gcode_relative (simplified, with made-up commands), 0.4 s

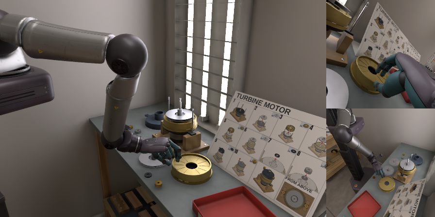R 439 -279 59, 38 -39 -84, 58 -61 54, 20, tips 15 30 124, 25 65 125, 6 65 125, -10 42 57, -22 41 52. Base. Camera -192 -754 572, 72 59 -37, 63 -78 -1

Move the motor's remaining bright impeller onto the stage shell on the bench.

G91 G1 X46.5 Y24.2 Z73.0 A6.4 B7.1 C4.2 S32.2
M100 (thumb) -0.4 1.3 -0.1
M100 (index) -0.7 -1.0 0.2
M100 (middle) 0.1 -1.3 0.0
M100 (ring) 0.1 -0.5 4.7
M100 (little) 1.0 -0.9 3.1
